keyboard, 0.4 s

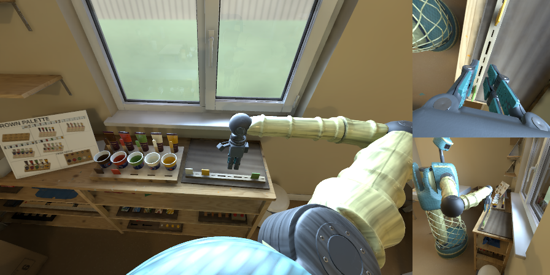R 127 593 473, -1 100 0, 8 0 100, 22. Base. Head -37 42. Camera 740, 0 67 74, 100 0 0

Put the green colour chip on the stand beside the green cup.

> d90 f19 s3
